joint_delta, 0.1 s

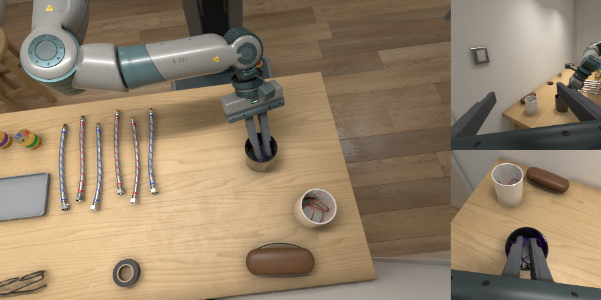R joints 77 12 -97 107 40 -83 -91, 623 76 77, 56 12 -82, 21 -98 0, 14. L joints 5 45 38 102 -64 79 -47, 536 481 316, 63 -77 -7, -77 -64 2, 128. Torso joints 712. Camera 853 -1 751, -34 -2 -94, 11 99 -6

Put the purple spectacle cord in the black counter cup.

R511501508510513490500500
